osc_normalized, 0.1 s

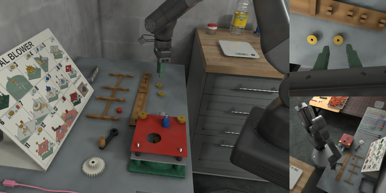R 558 -86 76, 0 0 -100, 70 -71 0, 35. Base. Camera 145 662 514, 46 -70 -55, -82 -57 3

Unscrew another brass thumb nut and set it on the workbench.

[-0.038, 0.088, 0.088, -0.001, 0.000, -0.148, 0.37, 0.000, 0.000, 0.000]
